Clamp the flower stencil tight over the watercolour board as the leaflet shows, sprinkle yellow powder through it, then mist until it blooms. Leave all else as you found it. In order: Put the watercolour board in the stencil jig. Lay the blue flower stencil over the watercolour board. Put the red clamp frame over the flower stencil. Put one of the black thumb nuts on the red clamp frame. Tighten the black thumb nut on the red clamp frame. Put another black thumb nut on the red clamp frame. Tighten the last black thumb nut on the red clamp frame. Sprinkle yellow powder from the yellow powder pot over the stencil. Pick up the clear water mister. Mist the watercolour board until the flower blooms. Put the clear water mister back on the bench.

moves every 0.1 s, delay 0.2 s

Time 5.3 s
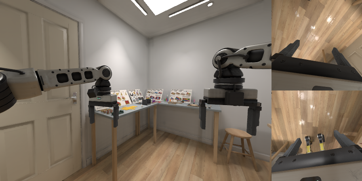C503 R570537326500600500595500468110e585498257 L465545355500600500405500532110e419506302 E519503

hold
R500498500 L500498500
R500492500e500492500 L500492500e500492500
R500484500e500483500 L500484500e500483500
R500477500e499478500 L500477500e500478500
R500473500e498478501 L500473500e502477500
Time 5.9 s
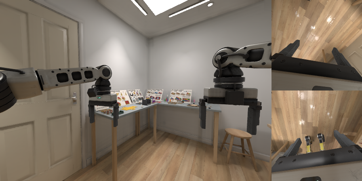C503 R570537326500600500595500468110e585497257 L465544355500600500405500532110e419506302 E519503

R500476500e499479501 L500476500e501478500
R500479500e500480500 L500478500e500479500
R500480500e500480500 L500480500e500480500
R500481500e500480500 L500481500e500480500
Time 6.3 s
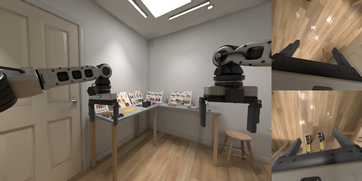C503 R570536326500600500595500468110e584497257 L465543355500600500405500532110e420505302 E519503

R500481500e500480500 L500481500e500480500
R500481500e501480500 L500481500e499480500
R500485500e502480499 L500485500e498481500
R500493500e502487499 L500493500e498488500
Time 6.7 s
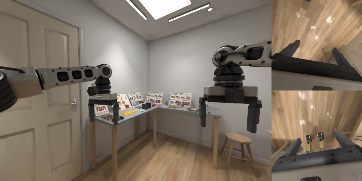C503 R570536326500600500595500468110e585497257 L465543355500600500405500532110e420505302 E519503

hold
hold
hold
hold
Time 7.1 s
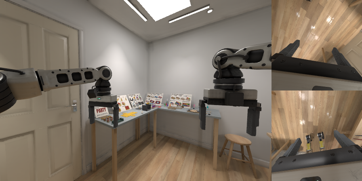C503 R570538326500600500595500468110e585498257 L465545355500600500405500532110e419506302 E519503

hold
B501500500
B504500500
B508500500
B512500500
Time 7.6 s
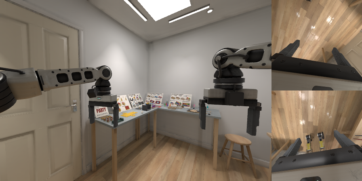C503 R570537326500600500595500468110e585498258 L465544355500600500405500532110e419506302 E519503

B516500500
B519500500
B522500500
B526500500
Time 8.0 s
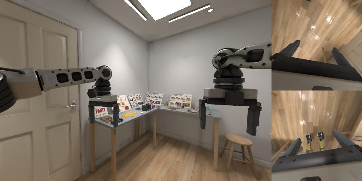C503 R570537326500600500595500468110e585498258 L465544355500600500405500532110e420506303 E519503

B530500500
B533500500
B536500500
B539500500
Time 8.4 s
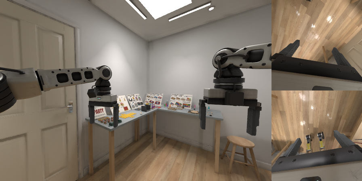C503 R570537326500600500595500468110e586498259 L465544355500600500405500532110e420506304 E519503

B542500500
B545500500
B548500500
B551500500
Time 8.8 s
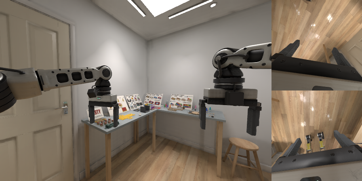C503 R570537326500600500595500468110e586498260 L465544355500600500405500532110e420506304 E519503

B553500500
B556500500
B558500500
B561500500
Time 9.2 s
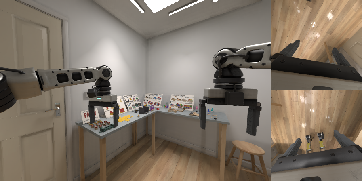C503 R570537326500600500595500468110e586498260 L465544355500600500405500532110e420506305 E519503

B563500500
B565500500
B567500500
B568500500
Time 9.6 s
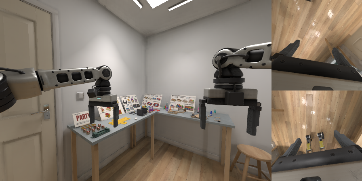C503 R570537326500600500595500468110e586498261 L465544355500600500405500532110e420506305 E519503

B570500500
B571500500
B573500500
B574500500
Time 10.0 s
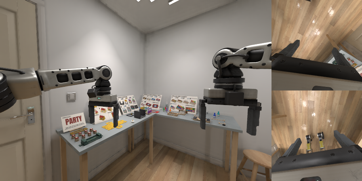C503 R570537326500600500595500468110e586498261 L465544355500600500405500532110e421506306 E519503

B574500500
B575500500
B576500500
B576500500
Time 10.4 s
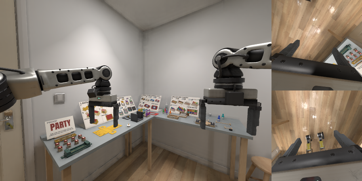C503 R570537326500600500595500468110e585498257 L465544355500600500405500532110e419506302 E519503

B576500500
B576500500
B576500500
B576500500
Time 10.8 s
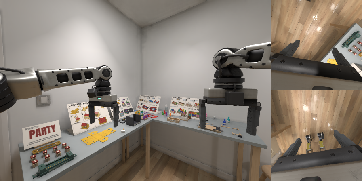C503 R570537326500600500595500468110e586498261 L465544355500600500405500532110e421506306 E519503

B575500500
B574500500
B573500501
B573500501
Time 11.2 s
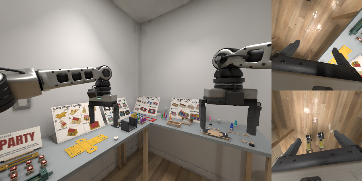C503 R570537326500600500595500468110e586497261 L465545355500600500405500532110e420506306 E519503

B572500500
B570500499
B568500500
B566500500
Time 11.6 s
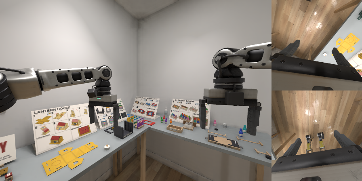C503 R570537326500600500595500468110e586497261 L465545355500600500405500532110e420506305 E519503

B565500500
B563500500
B561500500
B558500500
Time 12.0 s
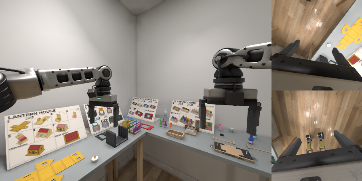C503 R570537326500600500595500468110e586497260 L465544355500600500405500532110e420506305 E519503

B556500500
B554500500
B551500500
B548500500
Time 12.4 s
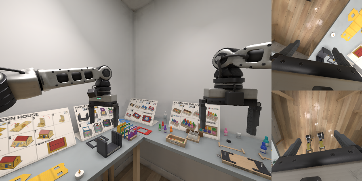C503 R570537326500600500595500468110e585497257 L465544355500600500405500532110e419506302 E519503

B545500500
B542500500
B539500500
B536500500
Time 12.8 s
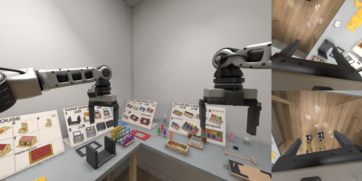C503 R570537326500600500595500468110e586498259 L465545355500600500405500532110e420506304 E519503

B532501500
B529501500
B526500500
B523499500
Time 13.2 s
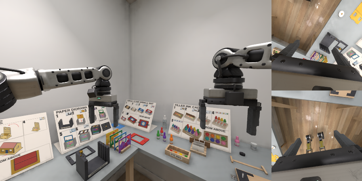C503 R570537326500600500595500468110e585498257 L465545355500600500405500532110e419506302 E519503

B519500500
B515500500
B511500500
B508500500
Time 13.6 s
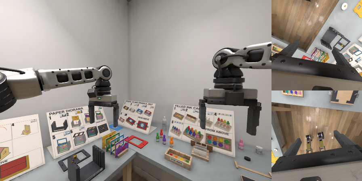C503 R570537326500600500595500468110e585498258 L465545355500600500405500532110e419506302 E519503

B505500500
hold
hold
hold
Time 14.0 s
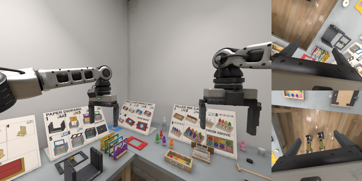C503 R570537326500600500595500468110e585498257 L465545355500600500405500532110e419506302 E519503

E494507
E472529
E443561
E416590
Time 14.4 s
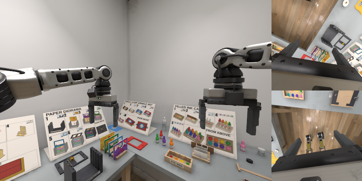C504 R569537327500600500595500469110e585497258 L464544355500600500405500531110e418505301 E518504

E403604
E409597
E435570
hold
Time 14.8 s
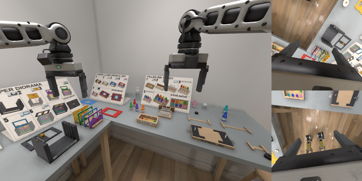C525 R532529343500600500600500503110e570489284 L423536334500600500400500497110e399497268 E498525

hold
hold
hold
hold
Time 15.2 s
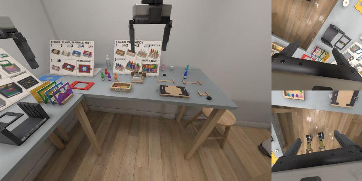C536 R512525348500600500598500520110e559485295 L407532320500600500402500480110e393493251 E489535

hold
hold
B503500500
B510500500
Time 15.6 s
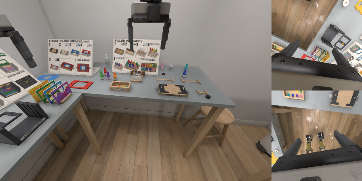C536 R512525348500600500598500520110e559485295 L406532320500600500402500480110e393493250 E489536

B519500500
B529500500
B539500500
B547500500
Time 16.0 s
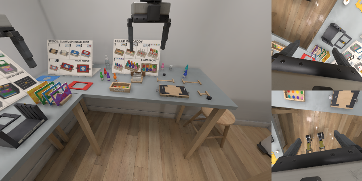C536 R512525348500600500598500520110e559485298 L406532320500600500402500480110e393493253 E489536

B553500501
B559500501
B563500500
B566500500
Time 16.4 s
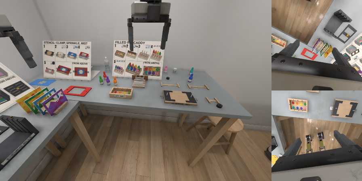C536 R512525348500600500598500520110e558485299 L406532320500600500402500480110e393493254 E489536

B568500500
B569500500
B568500500
B565500501
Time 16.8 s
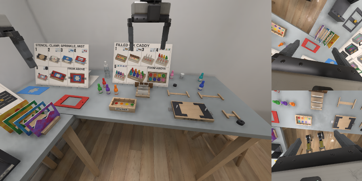C536 R512525348500600500598500520110e558485299 L406532320500600500402500480110e393493254 E489536

B560500501
B555500500
B549500500
B542500500
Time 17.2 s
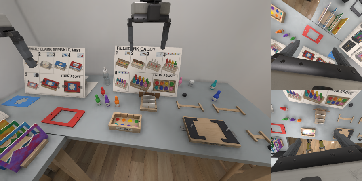C536 R512525348500600500598500520110e559485298 L406532320500600500402500480110e393493253 E489536

B533500500
B524500500
B515500500
hold
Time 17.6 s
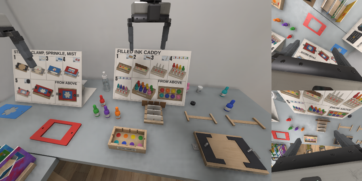C536 R512525348500600500598500520110e559485296 L406532320500600500402500480110e393493251 E489536

B500500493
B499500482
B500500470
R501501501 L501501502 B501500459
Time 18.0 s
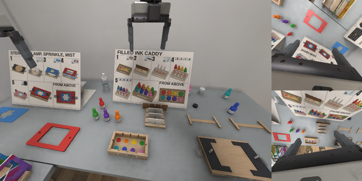C536 R512525348500600500598500520110e560485295 L406532320500600500402500480110e394493252 E489536

L501500501 B501500448
R502500500 B500500440
B500500433
L501500500 B500500428
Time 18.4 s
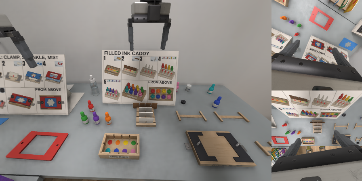C536 R512525348500600500598500520110e561485294 L406532320500600500402500480110e394493253 E489536

B500500424
B500500423
B500500424
B500500427
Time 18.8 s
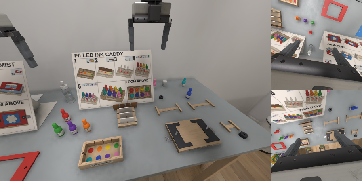C536 R512525348500600500598500520110e562485294 L407532320500600500402500480110e395493254 E489536

B500500431
B500500437
B500500445
B500500455
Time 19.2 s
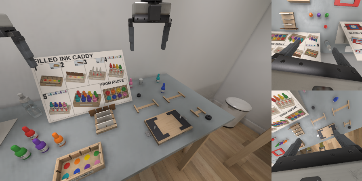C536 R512525348500600500598500520110e560485295 L407532320500600500402500480110e394493251 E489536

L499500500 B500500465
R499500500 B500500477
L499500499 B500500489
R498500500
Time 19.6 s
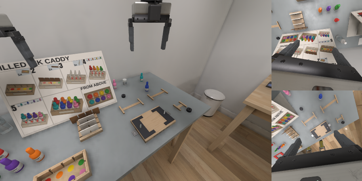C536 R512525348500600500598500520110e560485295 L407532320500600500402500480110e394493251 E489536

L499500499
hold
hold
hold
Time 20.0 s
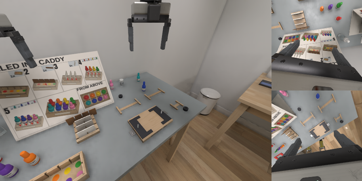C536 R512525348500600500598500520110e559485295 L406532320500600500402500480110e393493250 E489536

E511500
E537500
E571500
E600500
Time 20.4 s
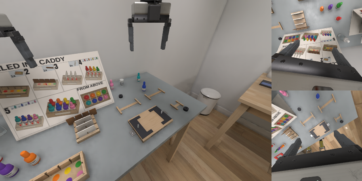C536 R514525347500600500598500518110e561485294 L409532322500600500402500482110e394493253 E490536

E616500
E612500
E591500
E557499
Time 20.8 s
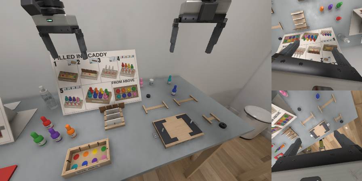C536 R561525332500600500597500476110e582485264 L454532351500600500403500524110e413493294 E514536

hold
hold
hold
hold
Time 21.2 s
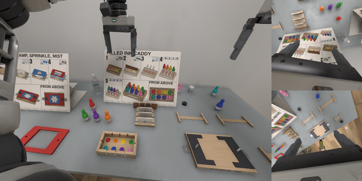C536 R585525313500600500588500453110e589485243 L487532359500600500412500547110e432493314 E528535

hold
hold
L488504502500509500460
L474508505500518500460
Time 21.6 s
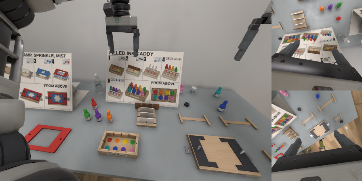C535 R586525313500600500588500452110e589485242 L487532359500600500412500548110e433493314 E529535

L461512508500526500460
L454514509500532500460
L451515510500535500460e468519494
L449516510500536500471e470518492
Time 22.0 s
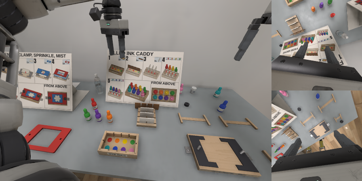C535 R586525313500600500588500452110e589485242 L475536361500600500431500572041e421500314 E529535

L448516510500537501500
L449516510500537501500
L451515510500536500500
L452515509500534500500
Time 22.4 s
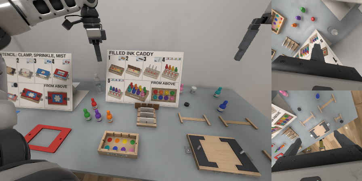C535 R586525313500600500588500452110e589485242 L452543366500600500478500598000e409509311 E529535

L456516507500526501500
L462516506500518501500
L470514504500512501500
L477511502501508500500e491506493
